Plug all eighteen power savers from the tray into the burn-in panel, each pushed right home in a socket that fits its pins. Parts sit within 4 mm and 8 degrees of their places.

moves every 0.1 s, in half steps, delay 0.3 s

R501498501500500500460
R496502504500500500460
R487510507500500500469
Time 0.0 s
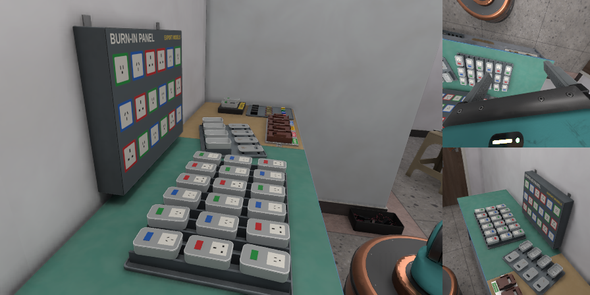C523 R585484329500600500524500403110

R469526511500502503500
R450542515499504504500
R431560521500506508500
R412574525500508511500
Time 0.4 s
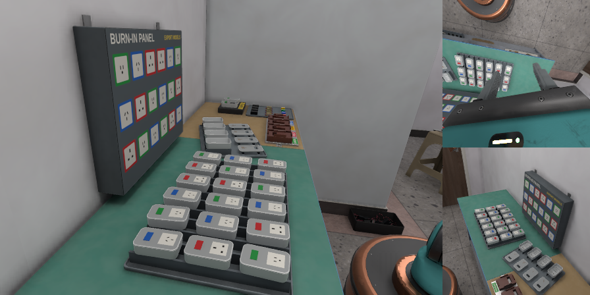C523 R583486329500600500523500403068

R402582529500510514500
R397584529500512514500
R397586529500512514500
R397586529500512514500
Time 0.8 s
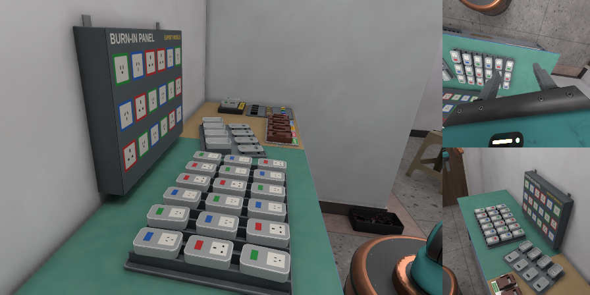C523 R569498333495600500519501402068

R397586529500512514500
R395584531500512514500
R395586531500512514500
R395586531500512517500
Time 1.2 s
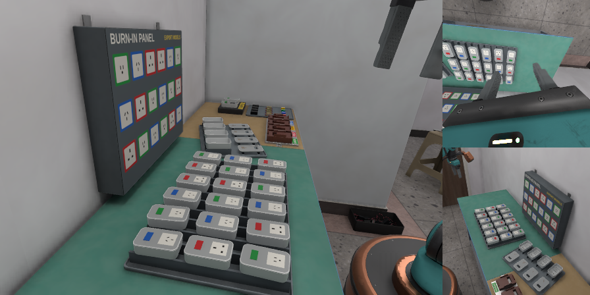C523 R551513337487599500512502401068

R398586531500512517500
R397584529500512517500
R397584529500512514500
R395586531500512514500
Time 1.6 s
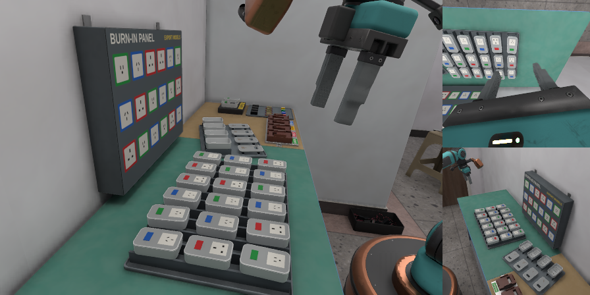C523 R533528341479598501505502400068

R395586531500512514500
R397584529500512517500
R397584529500512517500
R397586529501512516500
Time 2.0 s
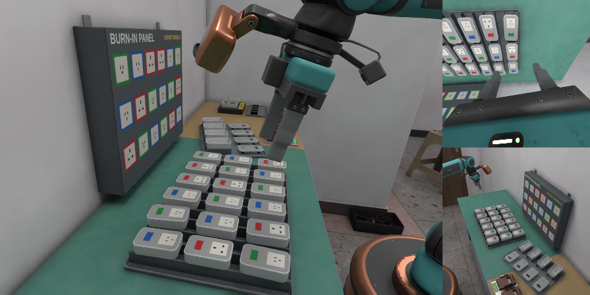C523 R514543346472596503497502400068

R397586529500512514500
R398588528500512514500
R399588526499510513500
R402588526500508511500
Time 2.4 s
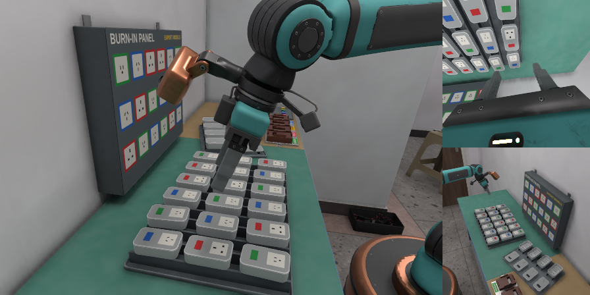C523 R496558350464593505490501401068

R405590526
R411594526
R424588522
R439576518
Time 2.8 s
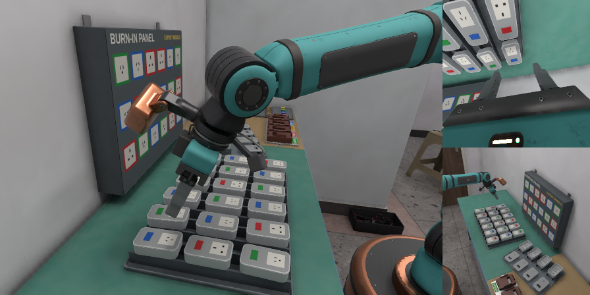C523 R479574355459591507485500401068

R460558511
R477542506
R489528503
R494518503
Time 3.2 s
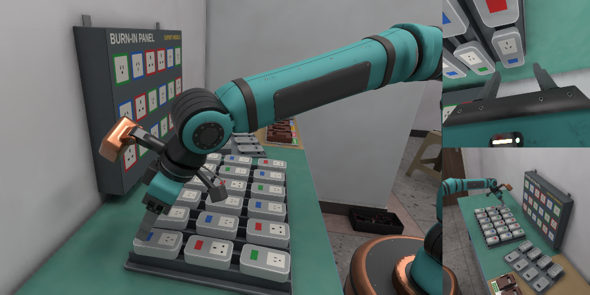C523 R467588358459591507485500401068

R499510501
hold
hold
hold
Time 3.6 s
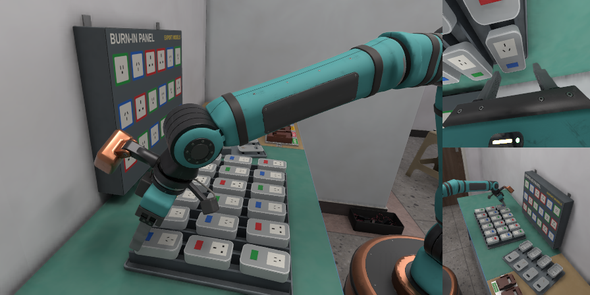C523 R465593358458591507485500401068

hold
hold
R503496500
R504494501
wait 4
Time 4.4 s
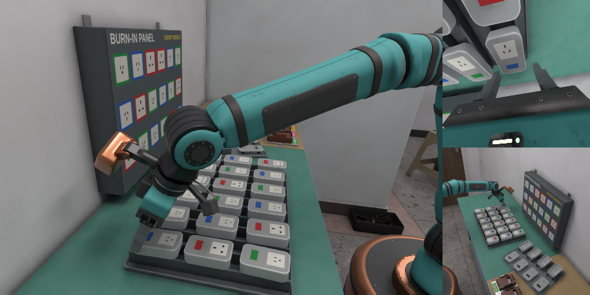C523 R465593358458591507485500401068

R507502501
R510508501500502500500
R510522501
R507532501
R504536501
R503530500
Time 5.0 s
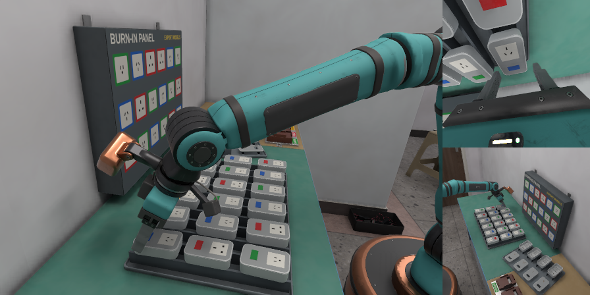C523 R466594358458591507484500401068

R503518500
hold
hold
hold
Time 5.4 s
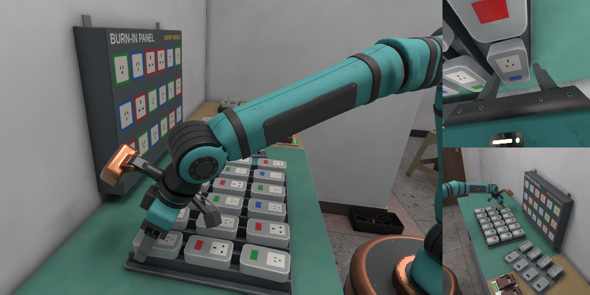C523 R467600358458591507484500401068

R500496500500500500479
hold
hold
hold
R501490499
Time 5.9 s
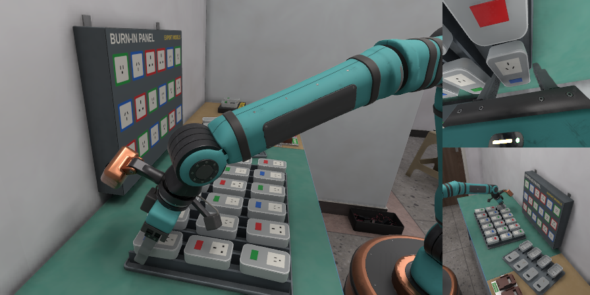C523 R467601359458591507484500401055

R501478499499500501500
R500456500497498506500
R500430500493496516500
R497412511490492527500
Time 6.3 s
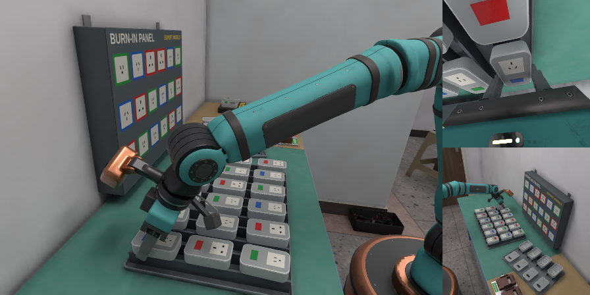C523 R467600359459591507484501401054

R498404530488490537500
R500408548490488544500
R502412562490490547500
R502414571493492549500
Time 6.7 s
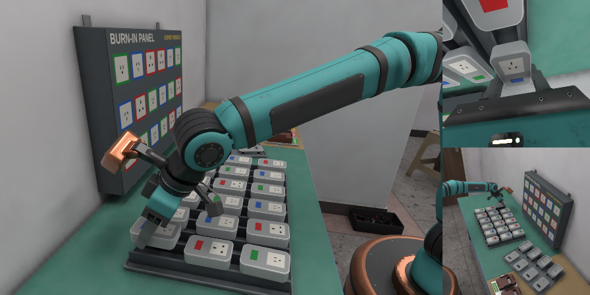C523 R466589359450586502487495401054

R502414576493494549500
R504416581495496549500
R505418582498498549500
R505420585501500550500
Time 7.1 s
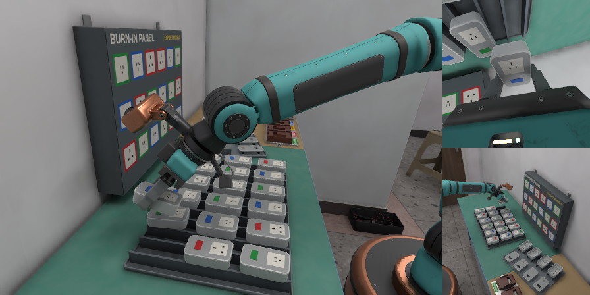C523 R466574369428570494495486401054

R507420583504502550500
R507422586504504550500
R509422589505506548500
R508424591508508548500
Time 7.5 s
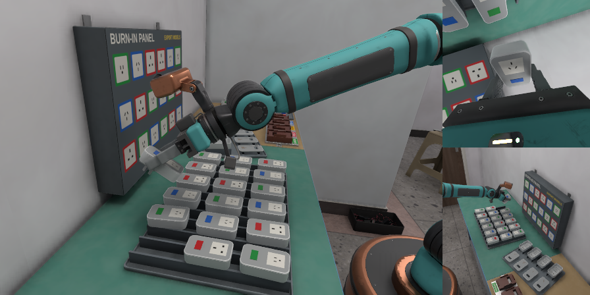C523 R466561383412546492501484401054

R508424591510512547500
R508426588510514547500
R507428586510516547500
R505428585512516547500
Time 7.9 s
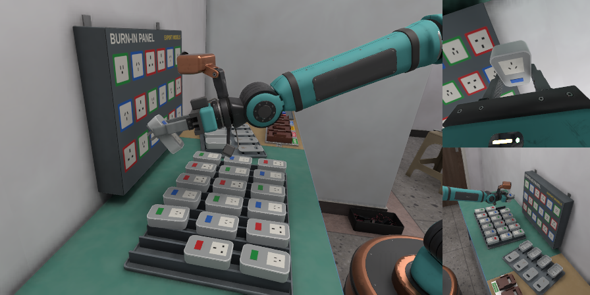C523 R467548398402519496502488401054

R502430585514518545500
R498432581515518544500
R494434579514520543500
R487440572514518540500
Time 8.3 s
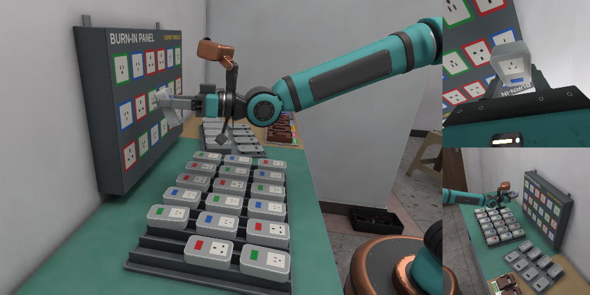C523 R467536413400492505496493400054

R478450564511516534500
R470464546508512526500
R469478528504508516500
R472488514503504509500
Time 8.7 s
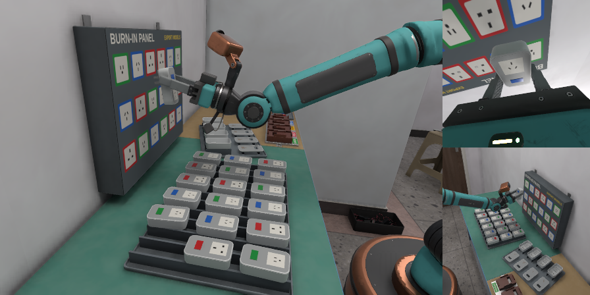C523 R465525427407467514486499401054

R480492506501502504500
R487496501
hold
hold
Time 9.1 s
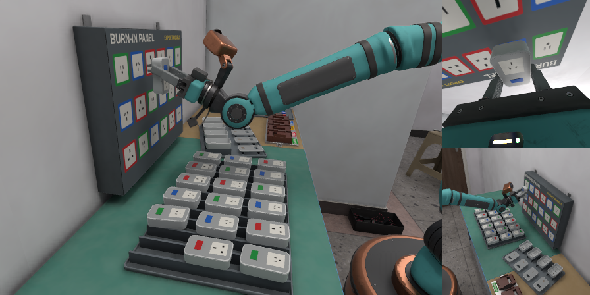C523 R460522432411458517481500402054

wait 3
R503496497
hold
hold
R503496500503500500500
R501496501504498499500
R496496501507498499500
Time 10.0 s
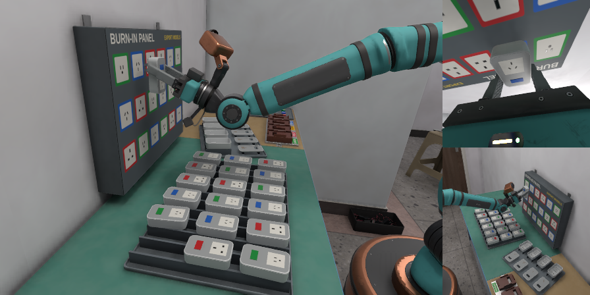C523 R458522432411458517481500402054

R493496501507498499500
R493496499
hold
hold
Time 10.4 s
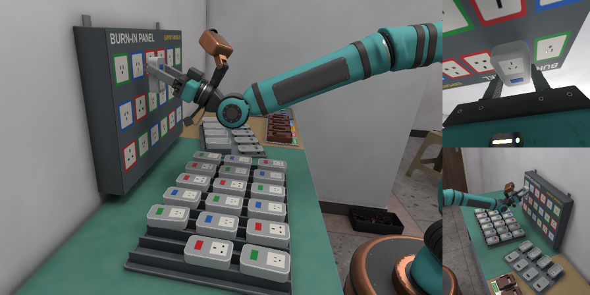C523 R457522433410458515482503402054

R501496499
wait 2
R499498499
R494496500
R492498500
R490496501
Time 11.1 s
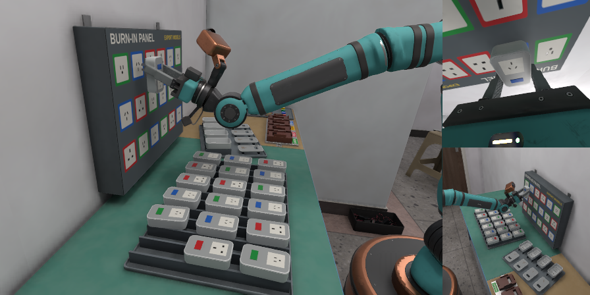C523 R457522433410458514482504402054

R489496503
R486496503
R490496501
hold
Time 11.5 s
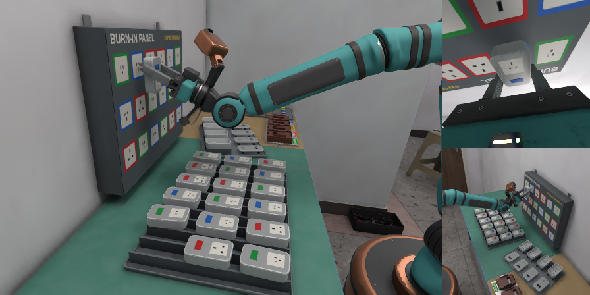C523 R455522433410458514482504402054

hold
R490496501
R476498504
R467498507
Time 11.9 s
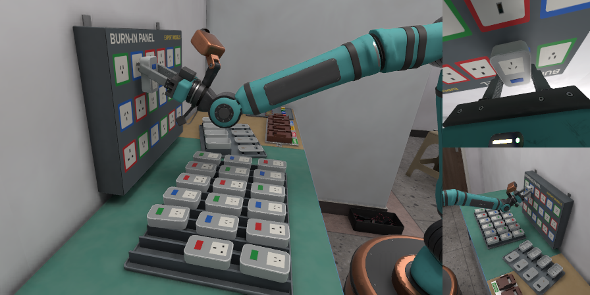C523 R453522433410458514482504402054

R462500507
R465500507
R463500508
R465500507
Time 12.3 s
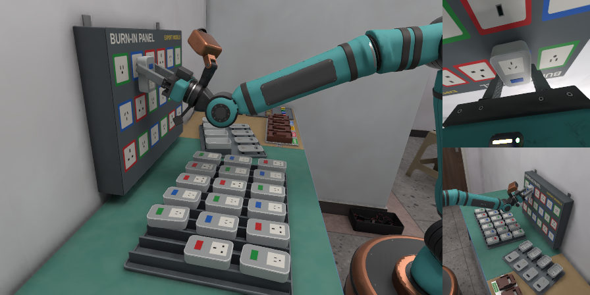C523 R451522434411457514482504402054

hold
hold
hold
R486498503
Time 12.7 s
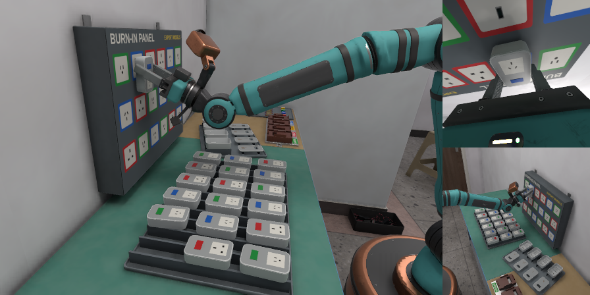C523 R450522434411456514482504402054

R499498499
R501498499
R501498499500500497515
hold
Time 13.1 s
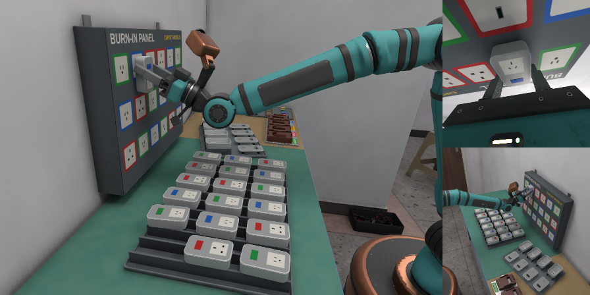C523 R450522434411457515482504402054

hold
hold
R509494497
R517496494
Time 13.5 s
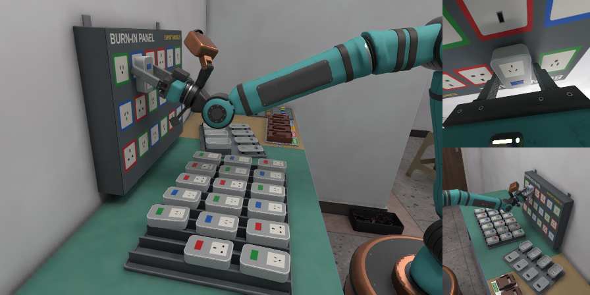C523 R449523434411458515482504402069

R530498490499498499500
R550504482497496491500
R560514472496494484500
R557528458493490473500
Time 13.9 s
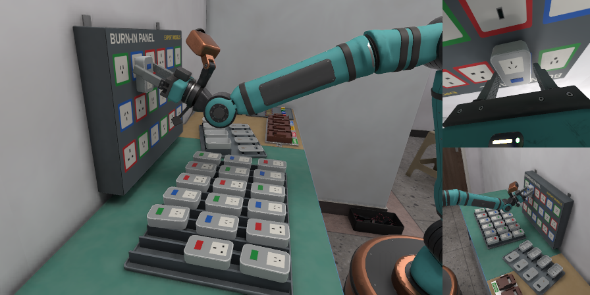C523 R451522434410458515482504402069

R543544447489488463500
R527558439488486456500
R520564435486486455500
R513568434488488453500
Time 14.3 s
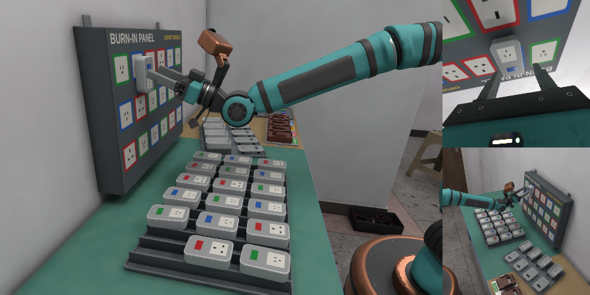C523 R460527428405471511487503401069

R512568432489488455500
R509570432490490453500
R509572432490490453500
R507572431490492450500
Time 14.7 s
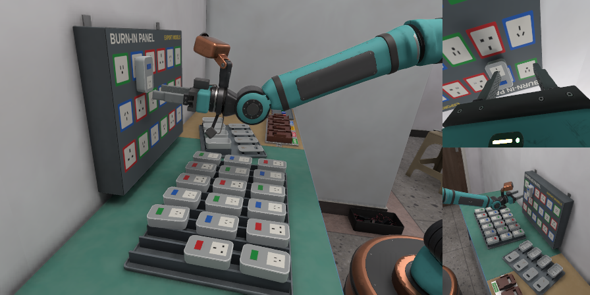C523 R463538417400498505495498400069

R506572432492494452500
R505572431492496452500
R506574432495496452500
R507574434496498450500
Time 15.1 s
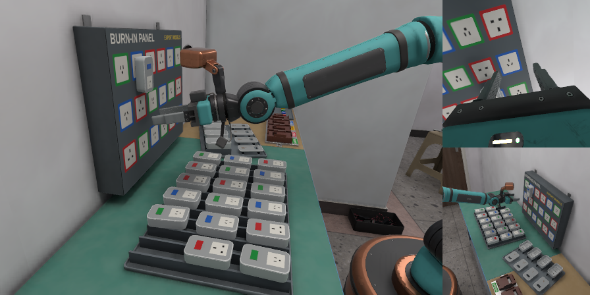C523 R464551405404526500499494400069

R509574435497500452500
R509574438499502450500
R510574439500504452500
R509576443502506451500
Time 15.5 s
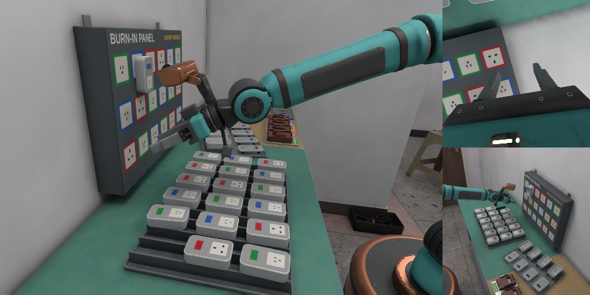C523 R465565394415553497498492400069

R512576446503506452500
R510570456504506456500
R510562465504506465500
R509548477504506473500
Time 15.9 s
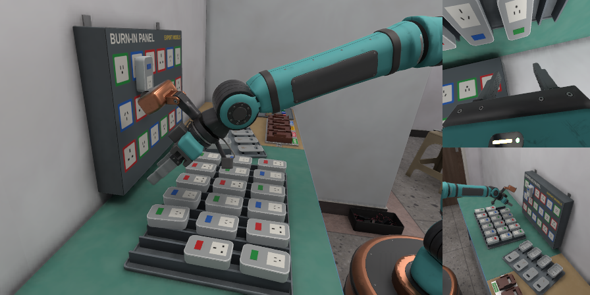C523 R467578384434575500493494400069

R506538486503504483500
R504526493501502490500
R503516497501500496500
R501508499
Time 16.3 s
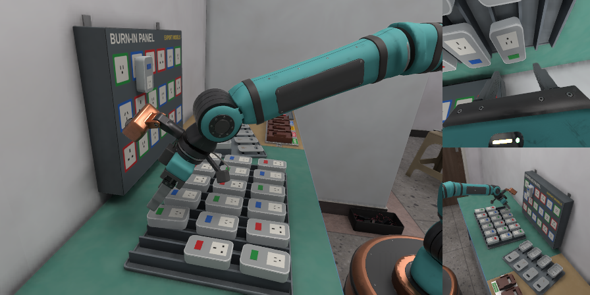C523 R468588379448585505489499401069

hold
hold
hold
hold
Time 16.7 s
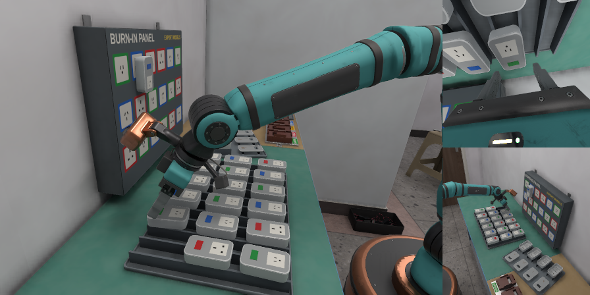C523 R468591379450586506489500401069

hold
hold
R501496501
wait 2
R501506501
R500516500
R500532500
R501540499
R503538500
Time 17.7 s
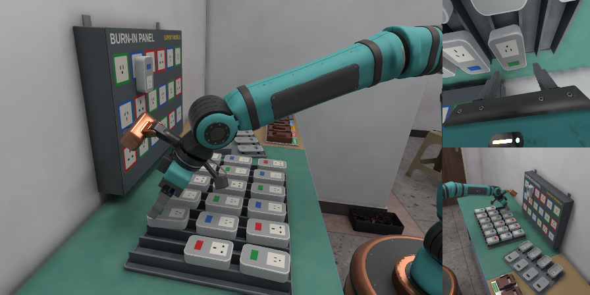C523 R468592379450586505489500401069

R503530500
R503516500
hold
hold
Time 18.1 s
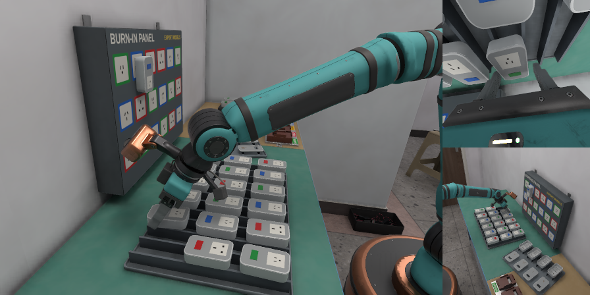C523 R468598379450586505489500401069

hold
R500498500499500499479
hold
hold
hold
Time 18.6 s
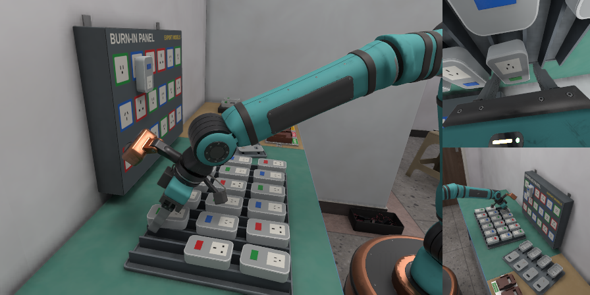C523 R468600379450586505489500401069

hold
hold
R503492497
R503478497
R500458497499498507500
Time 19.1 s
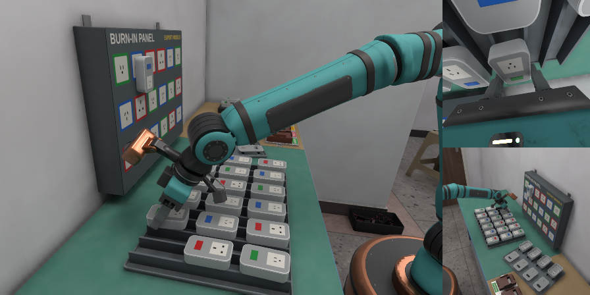C523 R468600380450587505489500401053

R499436496497494517500
R496422501494492528500
R496416507493490538500
R494416514491490545500
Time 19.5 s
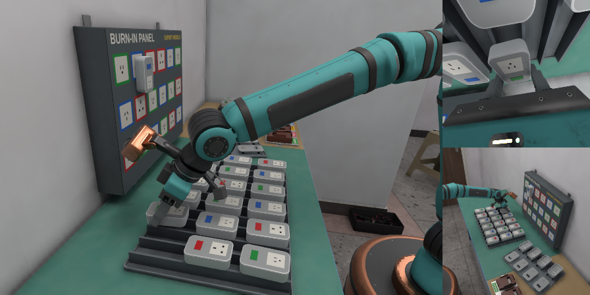C523 R467595379448585504490499401053

R494416517493490547500
R494416523494492548500
R494416528495494547500
R496416533497496548500
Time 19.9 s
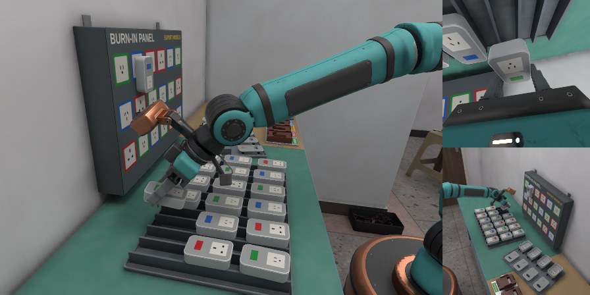C523 R466581381429570497497492400053

R497418534500498548500
R498416535501498550500
R498418538503500548500
R500416540504504550500
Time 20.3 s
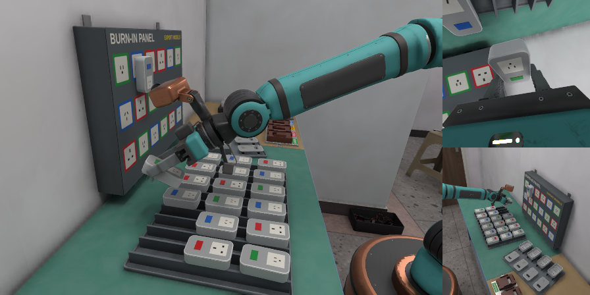C523 R465567386413548493503489401053

R501418541505506548500
R500418542505508548500
R500420542507510547500
R498420541507512547500
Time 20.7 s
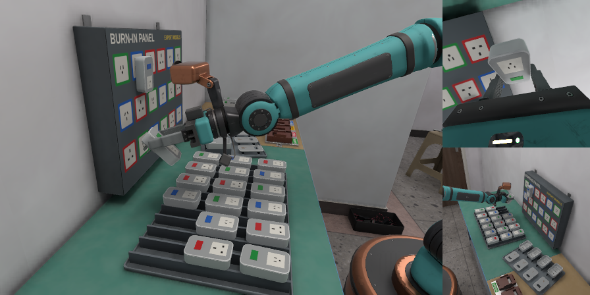C523 R464553392402521494504492400053

R498420541507514547500
R496422541507514547500
R494424542508516545500
R490428541510516544500
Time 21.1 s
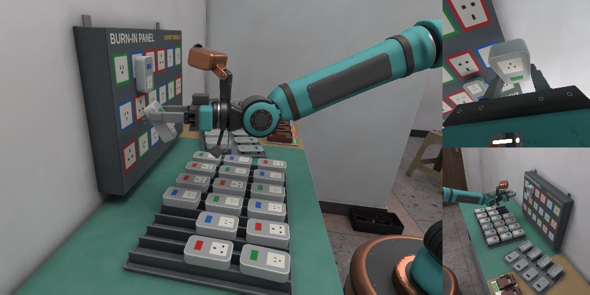C523 R464540400400494501499496400053

R484430541510518544500
R477440537510518541500
R472454531507518535500
R469468522504514527500
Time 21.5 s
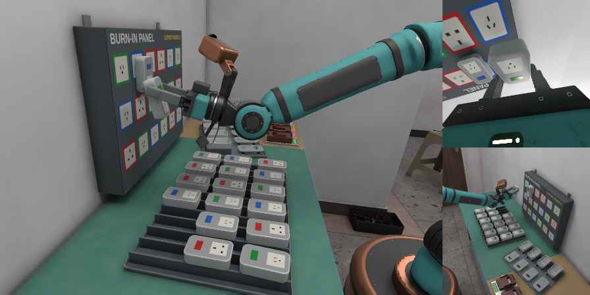C523 R462527407406468509491499400053

R470480515503508517500
R474488508501504510500
R479494504
R487496501
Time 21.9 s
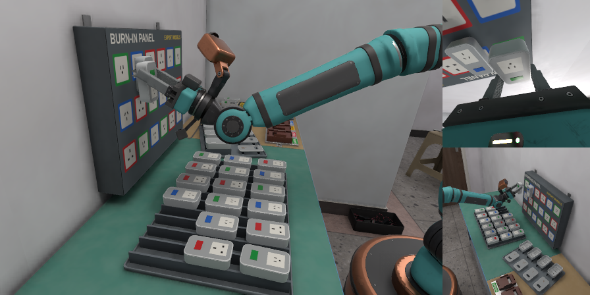C523 R456521412414452516482500402053

hold
hold
hold
hold
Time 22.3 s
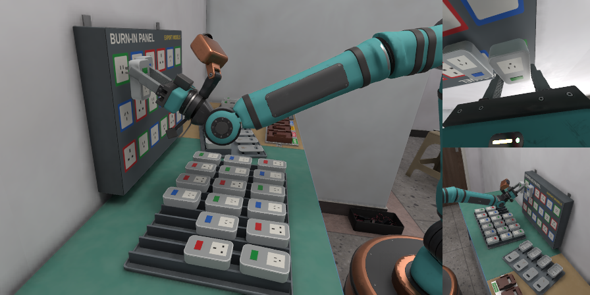C523 R453521412415450516481500402053

hold
R503496497
hold
R504496496
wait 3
R501498501
R500498506503500500500
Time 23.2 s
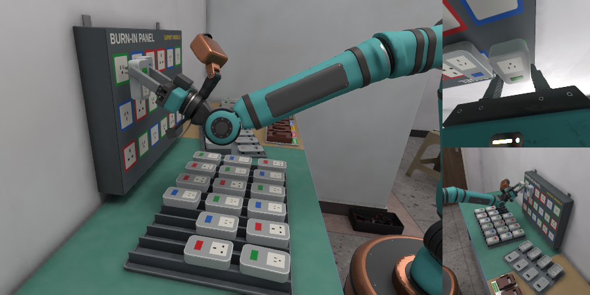C523 R453521412415450516481500402053

hold
R497496503
R496496501
R493496501
R490496501
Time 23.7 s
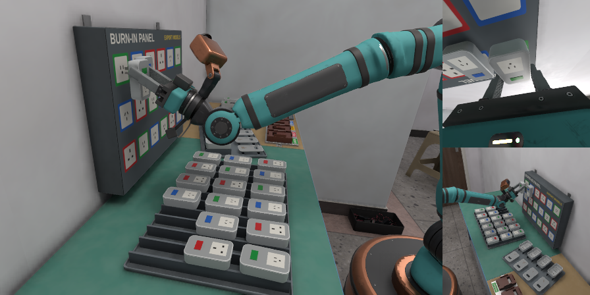C523 R453521413415450516481501402053

R487496501
hold
hold
hold
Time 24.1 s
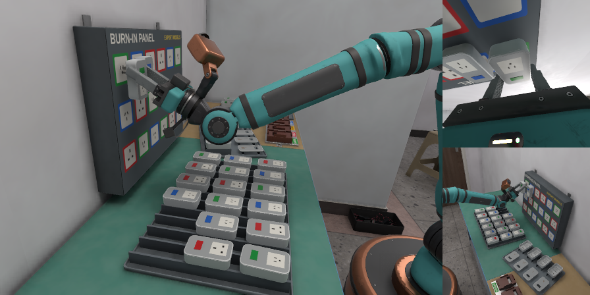C523 R451521413415450516481501402053

R489498503
R477498506
R467498510
R463500511
R466500511
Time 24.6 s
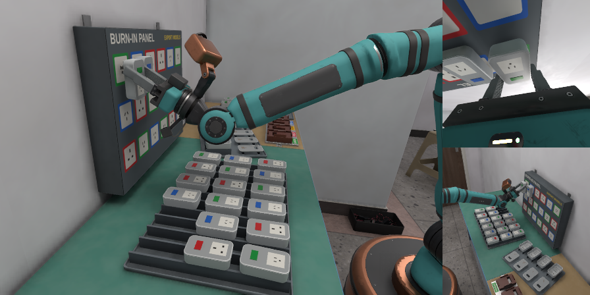C523 R449521413415450516482501402053

R465500510
R467500510
hold
hold
